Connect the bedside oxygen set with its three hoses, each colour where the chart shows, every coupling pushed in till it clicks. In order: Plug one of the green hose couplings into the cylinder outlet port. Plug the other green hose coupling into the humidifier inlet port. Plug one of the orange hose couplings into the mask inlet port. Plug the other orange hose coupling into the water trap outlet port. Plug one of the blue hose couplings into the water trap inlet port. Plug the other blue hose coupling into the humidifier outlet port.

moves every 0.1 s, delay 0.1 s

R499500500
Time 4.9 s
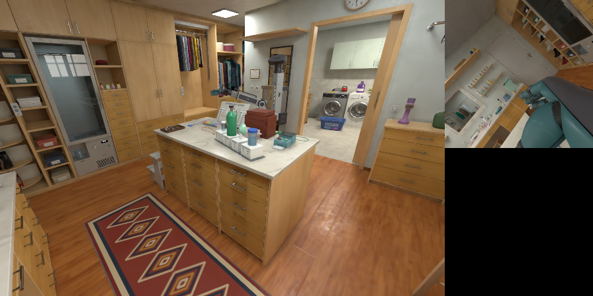C523 R482559857496502400400501504093t515490622i521603619m504605623r487605619l472601598e535570904

R499498500
R499493499e500493500
R499486499e500486500
R499480500e500480500
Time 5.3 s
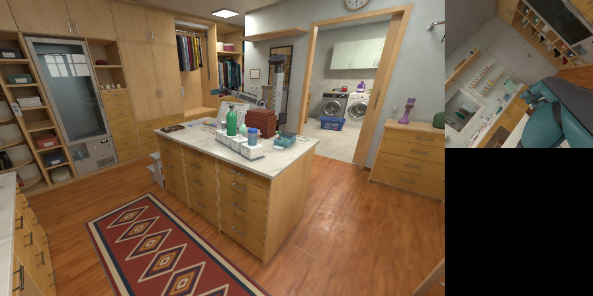C523 R482555857496502400400501504093t515490622i521603619m504605623r487605619l472601598e534567903

R499479500e500479500
R499481499e500481500
R499484499e500483500
R499483500e500482500
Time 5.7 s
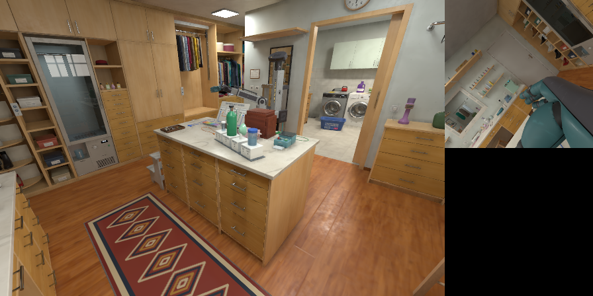C523 R482547857496502400400501504093t515490622i521603619m504605623r487605619l472601598e534558903

R499480500e500479500
R499478500e500478500
R499480499e500479500
R499481499e500480500
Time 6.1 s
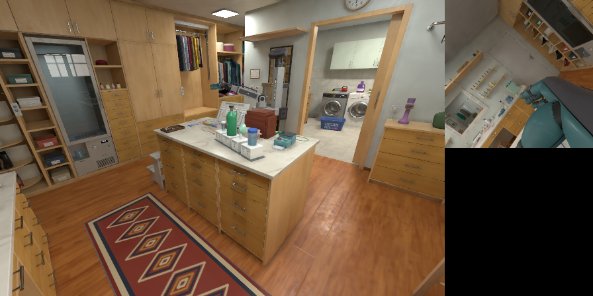C523 R482538857496502400400501504093t515490622i521603619m504605623r487605619l472601598e534549904

R499479499e500479500
R499480500e500480500
R499483500e500482500
R499488500e501486500
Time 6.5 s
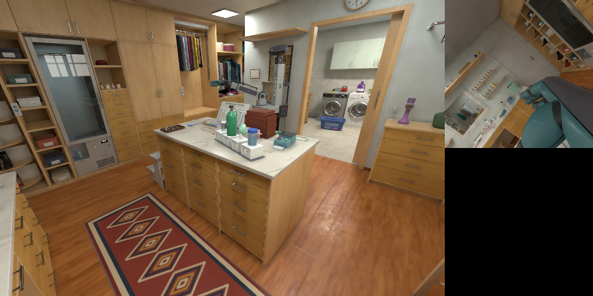C523 R482529857496502400400501504093t515490622i521603619m504605623r487605619l472601598e534540904

hold
R499499499
hold
hold
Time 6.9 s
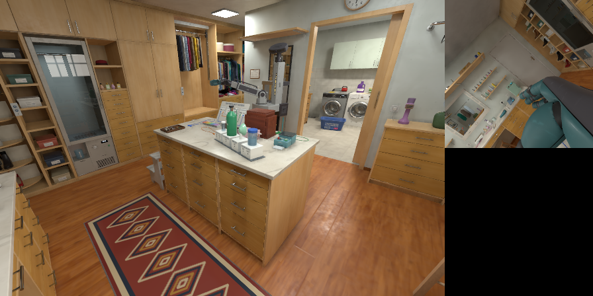C523 R482528857496502400400501504093t515490622i521603619m504605623r487605619l472601598e535539903

hold
R499500500
Ri499500500m500496501r500499500
Ri497500500m500479500r500485503l500495503
Ri496500500m501449487r500456498l502473507
Ri495500500m502442471r503435474l506447497
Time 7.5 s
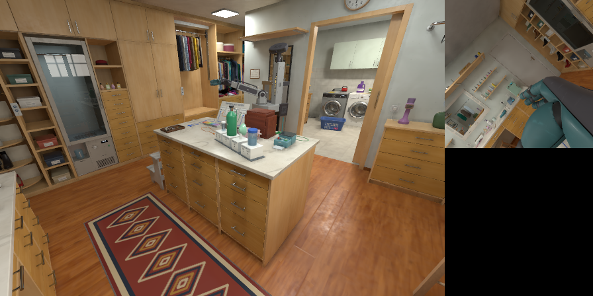C523 R482528857496502400400501504093t515490622i519603619m504592624r487597621l472599600e535539904

Rm502457469r504444459l509441476
Rm501480479r503470466l507459470
Rr502491479l504483476
Rm500496493r500498495l502496491
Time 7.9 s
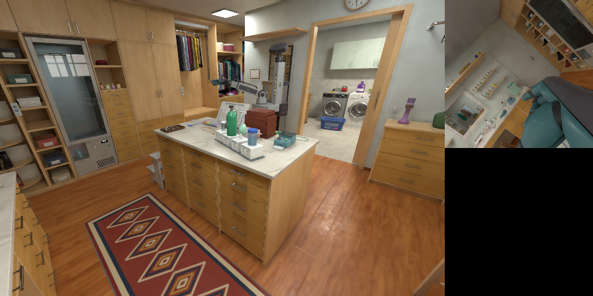C523 R482528857496502400400501504066t515490622i515603619m506539593r491533585l480536580e535539904

Rt500501500i500499500r500499494l502498493
R497505499503501500500t500505500i500496501r500499497l502498495
R494511499506502500500t500508500i500493502
R493515499510504499500t500511500i500491503
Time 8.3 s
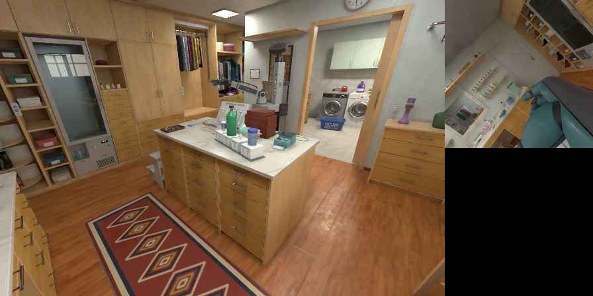C523 R481529857495505400400501505061t515493622i515601619m506536587r491531579l481533571e534539903

R494517499514505500500t500510499i500490502
R497514499517505501500t500511494i500489495
R499510499518505501500t500511488i500489489
R500507497518505502500t500509487i501490484
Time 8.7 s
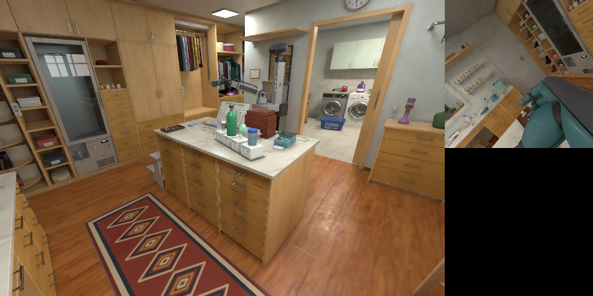C523 R479536858488526404401499513040t515507619i515587620m506536587r491531578l481532571e536536900

R499505495518505504500t501509489i501490488
R496507493518504504500t501509493i501490494
R493510491518504504500t501510495i501489498
R489516491518504504500t501510497i501494499
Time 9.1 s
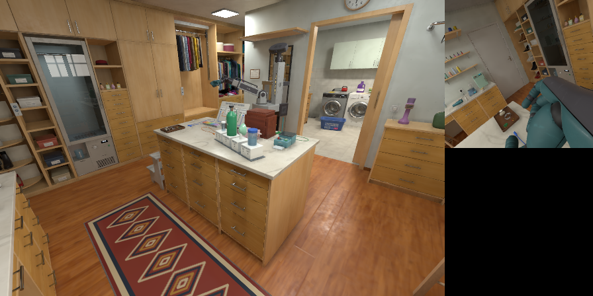C523 R478540856480550416402491518022t516519606i517575606m506536587r491531578l481532571e538531893

R487520491518503504500t501504499i501495500
R486523491516503502500t500503500i500499500
R486523492514503501500t500502499i501495498m500500499r500500498l501500499
R489519495510502501500t500498500i500499500m501500500r500500499l501500500
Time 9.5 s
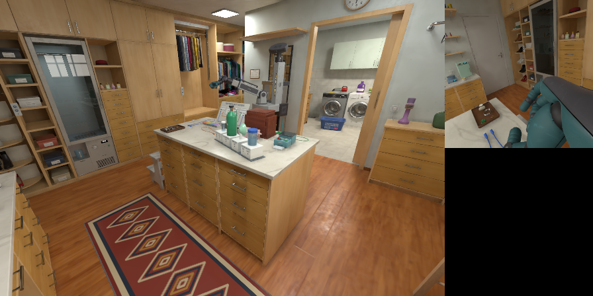C523 R472550853474568432403483520012t517526604i517569606m506536587r491531578l481532571e534533885

R493514497506501501500t501501500
R496507499503501500500t500504499i500495499m500500499r500500499l501500500
Rt500500501i500501500m499500500r500500501l500500501
Rt500500501i500501500r500500501
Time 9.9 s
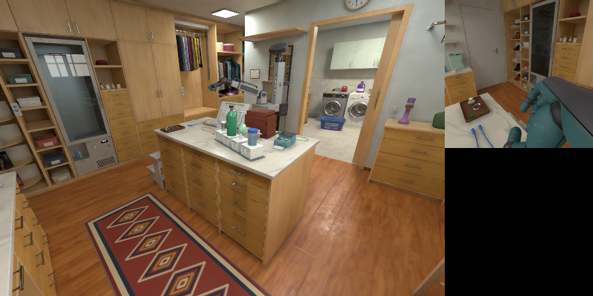C523 R470555852472574438404481520008t517528603i518566605m507536586r491531578l482532570e533535883

Rt500499501m500500501r500500501
Rr500500499
Rr500500499
hold
R498501500
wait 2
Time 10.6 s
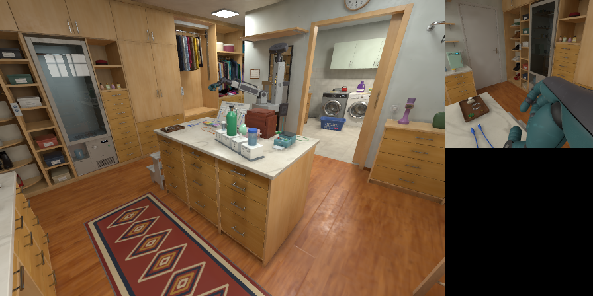C523 R470555852472574438404481520010t517527604i518568605m506536587r491531578l481532571e533535883

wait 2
B499502499
B498505499
B497507498
B496509497
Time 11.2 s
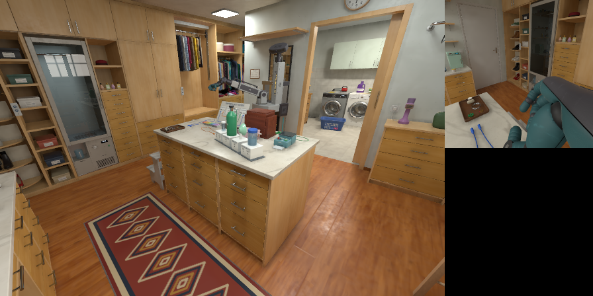C523 R471555852472574438404481520010t517527604i518568605m506536587r491531578l481532571e534535882

B495512496
B494515496
B493517495
B492520494
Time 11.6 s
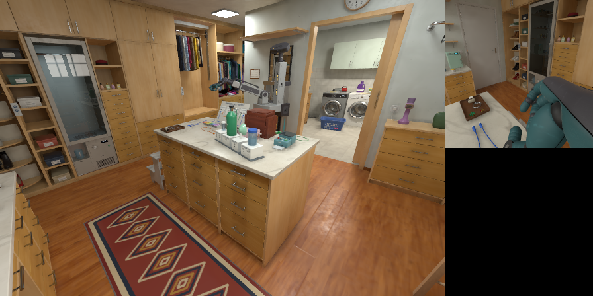C523 R475555850472574439404481521010t517527604i518568605m506536587r491531578l481532571e539535879

B491522494
B490524493
B489527492
B489529492
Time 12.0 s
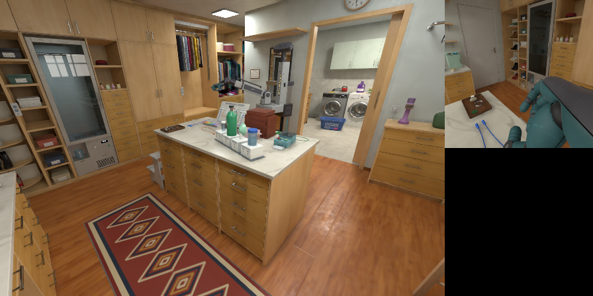C523 R482555847470574439405481523010t517527604i518568605m506536587r491531578l481532571e548535874

B488531491
R499500499 B486533490
B485536489
B485538489
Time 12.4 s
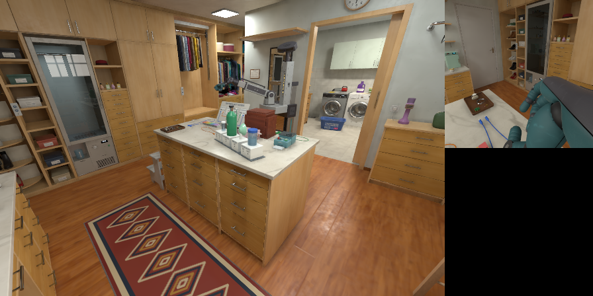C523 R492555842469574440405481526010t517527604i518568605m506536587r491531578l481532571e559535867

B485539489
B484541488
B483543487
B482545487
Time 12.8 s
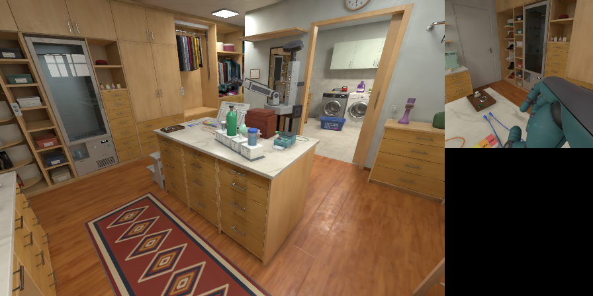C523 R505555836467574441406481529010t517527604i518568605m506536587r491531578l481532571e572535858

B481547487
B481548486
B480549485
B480550485
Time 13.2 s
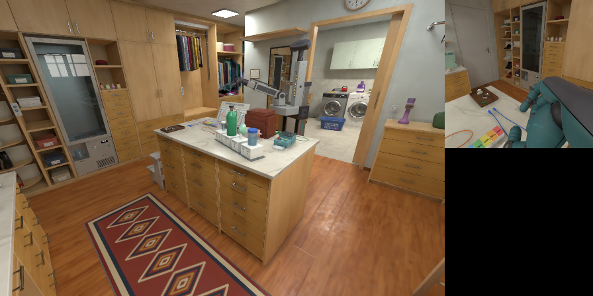C523 R519555827464574443408481533010t517527604i518568605m506536587r491531578l481532571e588535847

B479552485
B479553484
B479554484
B478556484
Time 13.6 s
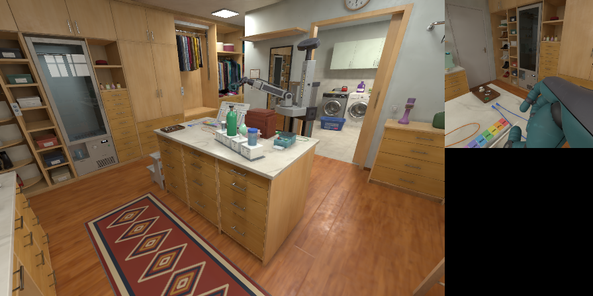C523 R535555818461574444409481537010t517527604i518568605m506536587r491531578l481532571e604535834

B478556484
B478557484
B477558483
B477558483
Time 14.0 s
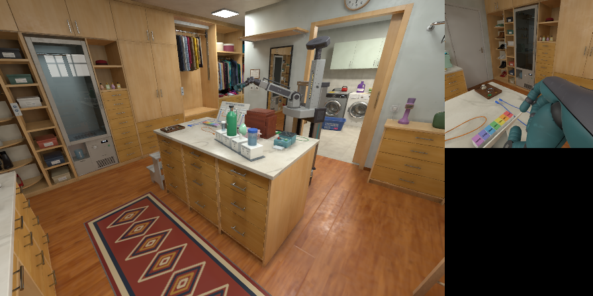C523 R551555806459574446411481542010t517527604i518568605m506536587r491531578l481532571e621535818

B477558483
B477558483
B477558483
B477559483
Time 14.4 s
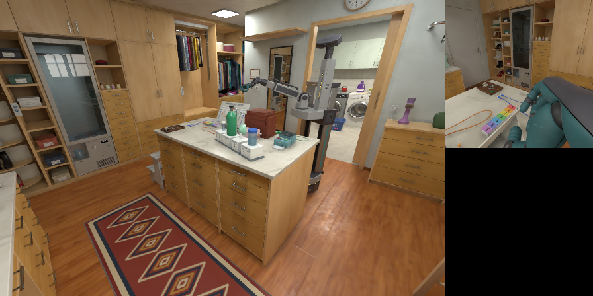C523 R567555793456574449414481546010t517527604i518568605m506536587r491531578l481532571e638535802

B477559483
B477558483
B477558483
B477558483
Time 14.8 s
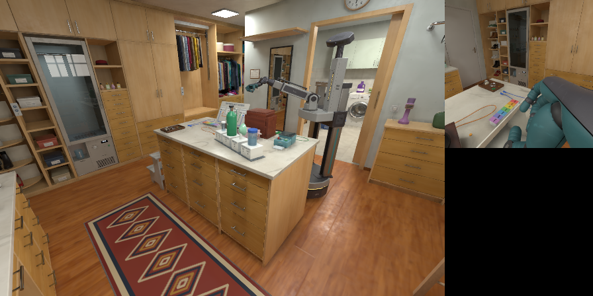C523 R582555780453574451416481551010t517527604i518568605m506536587r491531578l481532571e654535785

B477558483
B478557483
B478556483
B478555484
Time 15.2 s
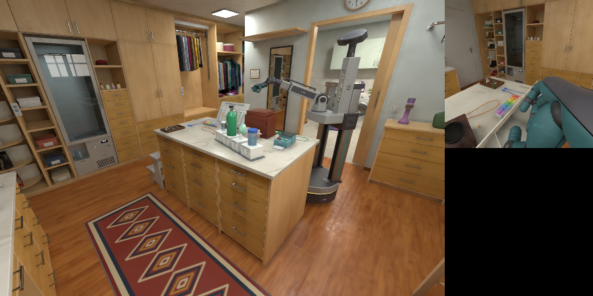C523 R597555766451574454419481555010t517527604i518568605m506536587r491531578l481532571e668535767

B478554484
B479553484
B480552485
B480551486
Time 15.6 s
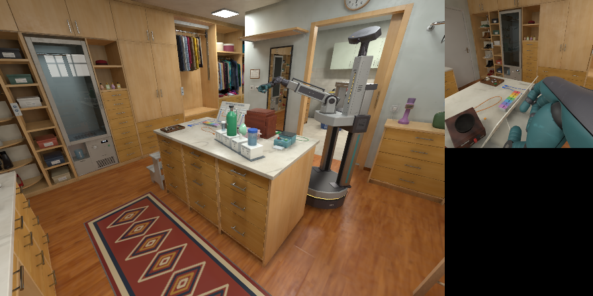C523 R610555752449574456422481559010t517527604i518568605m506536587r491531578l481532571e681535750

B480549486
B481548486
B482546486
B482545487
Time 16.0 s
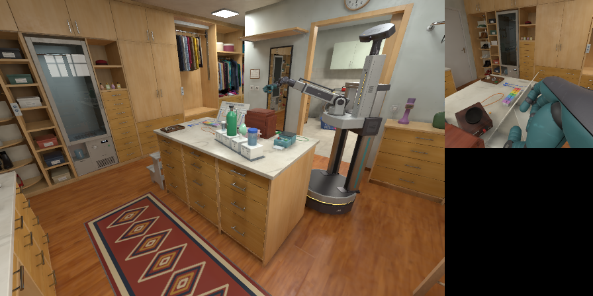C523 R621555739447574458424481562010t517527604i518568605m506536587r491531578l481532571e692535734

B482543487
B483541488
B485539489
B485538489
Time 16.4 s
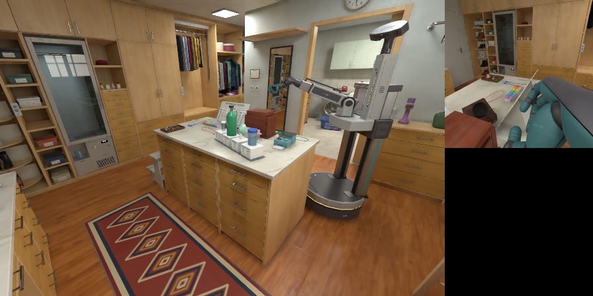C523 R630555727445574460427481565010t517527604i518568605m506536587r491531578l481532571e701535720

B486536489
B487533490
B487531491
B488529492
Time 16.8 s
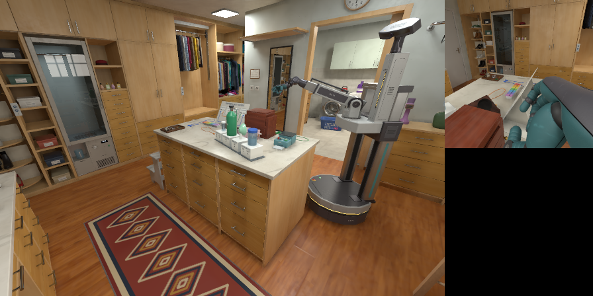C523 R637555717444574462429481568010t517527604i518568605m506536587r491531578l481532571e708535708

B489527492
B490525493
B491522494
B492519494
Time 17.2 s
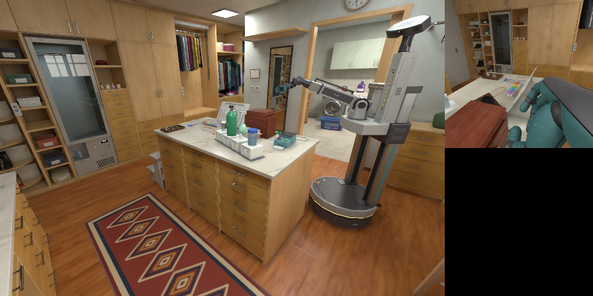C523 R643555709443574463430481569010t517527604i518568605m506536587r491531578l481532571e712535699

B493517494
B494515496
B495512497
B496510497
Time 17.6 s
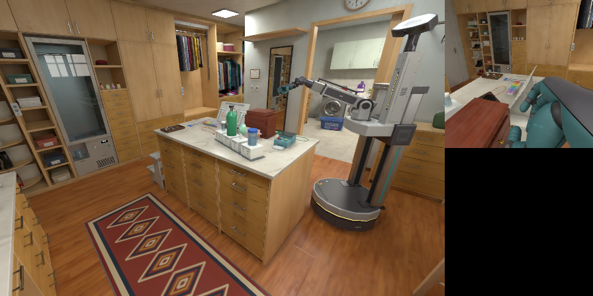C523 R646555705443574464431481570010t517527604i518568605m506536587r491531578l481532571e715535694

B497507498
B498505499
hold
B500503498
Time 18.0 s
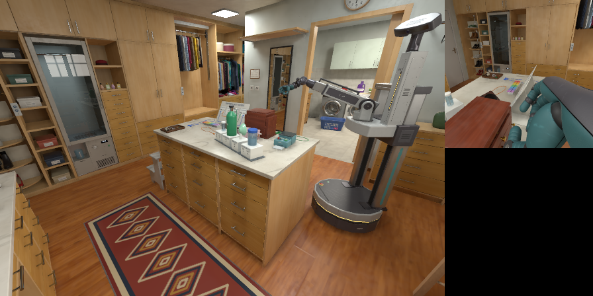C523 R647555703442574465432481571010t517527604i518568605m506536587r491531578l481532571e716535692

B501508494
B502514490
B503521486
B504528481
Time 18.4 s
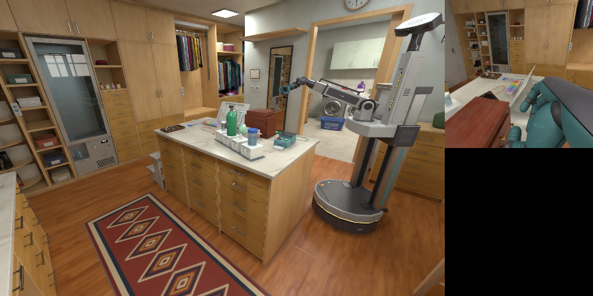C523 R647555703442574466433481572010t517527604i518568605m506536587r491531578l481532571e716535689

B504534477
B505540473
B506545469
B507550466
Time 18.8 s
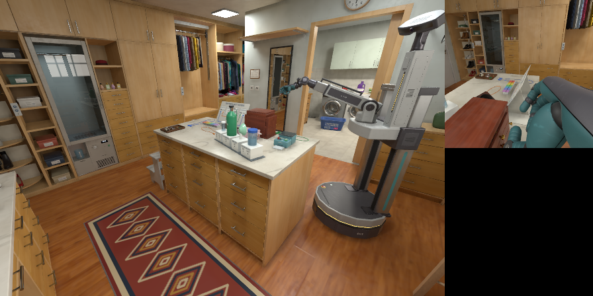C523 R649555700439574470439481577010t517527604i518568605m506536587r491531578l481532571e716535681

B508555462
B509560459
B509563458
B509566456
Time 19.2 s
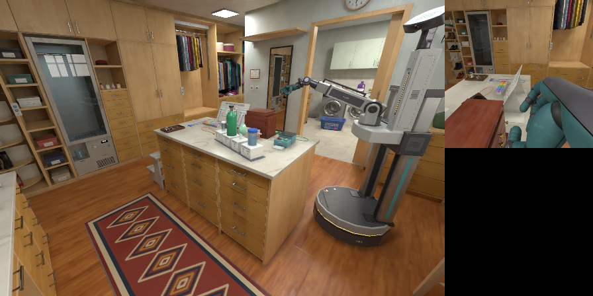C523 R650555696436574477448481583010t517527604i518568605m506536587r491531578l481532571e715535669

B510568453
B510570452
B511571452
B511572451
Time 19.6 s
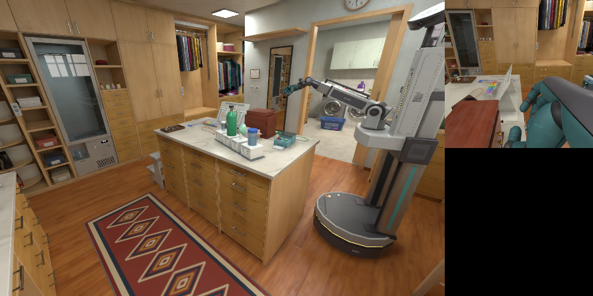C523 R651555690434574487461481590010t517527604i518568605m506536587r491531578l481532571e712535655

B511572451
B510570452
B510568453
B510567455
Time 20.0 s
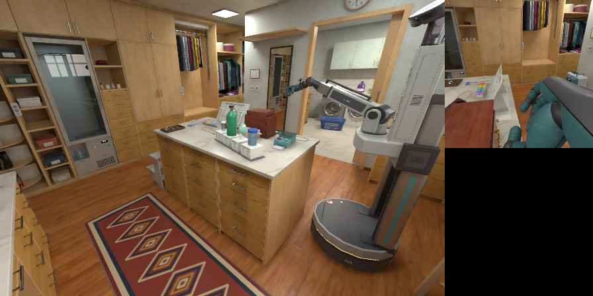C523 R652555685432574497475481595010t517527604i518568605m506536587r491531578l481532571e706535641

B509564457
B509561458
B508557461
B507553464
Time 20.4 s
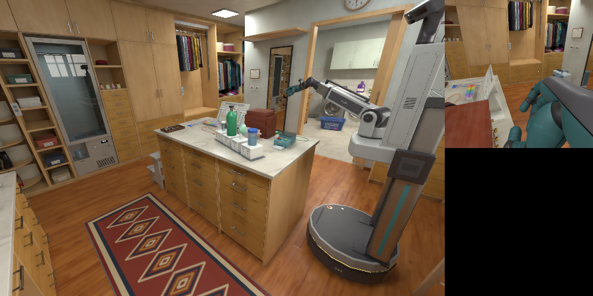C523 R652555680433574506487481597010t517527604i518568605m506536587r491531578l481532571e700535629

B507548467
B506542471
B505537475
B504531480
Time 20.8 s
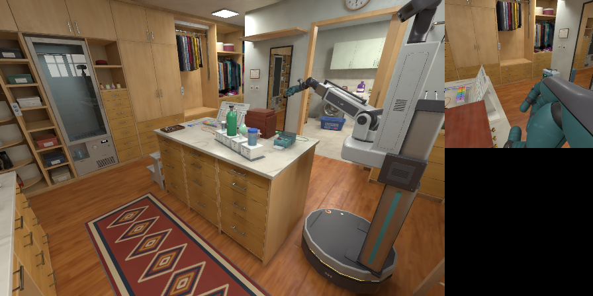C523 R651555677433574512496481598010t517527604i518568605m506536587r491531578l481532571e695535622

B503524484
B502517488
B501511492
hold
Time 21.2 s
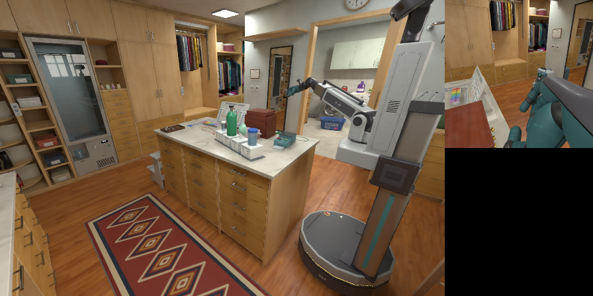C523 R650555675434574515501481598010t517527604i518568605m506536587r491531578l481532571e692535619

hold
hold
hold
hold
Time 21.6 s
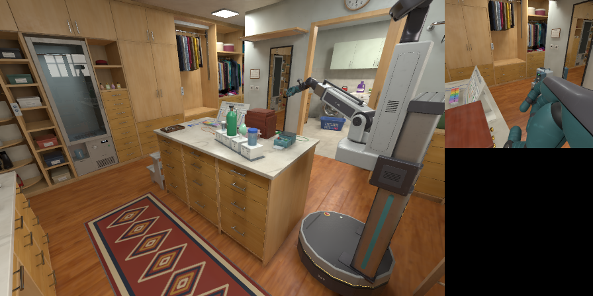C523 R651555675434574515501481598010t517527604i518568605m506536587r491531578l481532571e692535619

R500505501500502497500
R500510502501503493500
R500517503502505489500
R501525504502507485500
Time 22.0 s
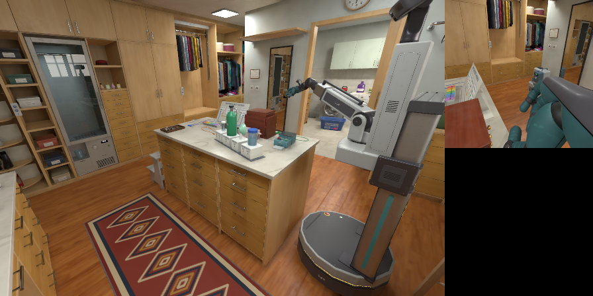C523 R651558675440578518503480598010t517527604i518568605m506536587r491531578l481532571e689537618

R503532504501507484500
R504537505501507485500
R505541507501507487500
R506544508500506489500
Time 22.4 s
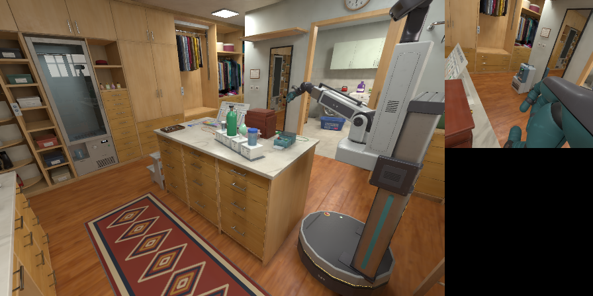C523 R653573678460589525509477597010t517527604i518568605m506536587r491531578l481532571e682546617

R507545508499505491500
R507546508498504493500
R508548508497504495500
R508549509497503497500
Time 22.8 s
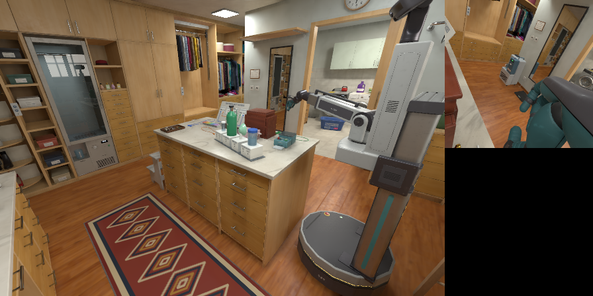C523 R657593681473593525513478597010t517527604i518568605m506536587r491531578l481532571e680560620

R507548509496502499500
R506548509494502500500
R504547509493502501500
R502546509492501502500
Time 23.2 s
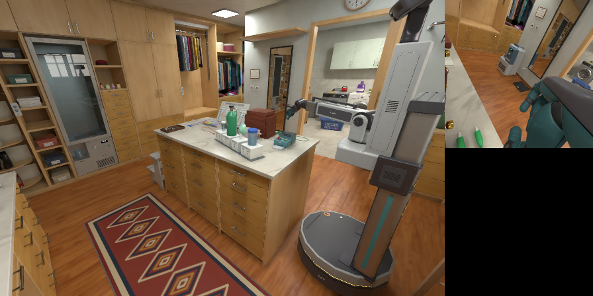C523 R660614684474595519516485598010t517527604i518568605m506536587r491531578l481532571e681575625

R500543509492500503500
R498538508492500504500
R497528506494501503500
R497518503496501502500
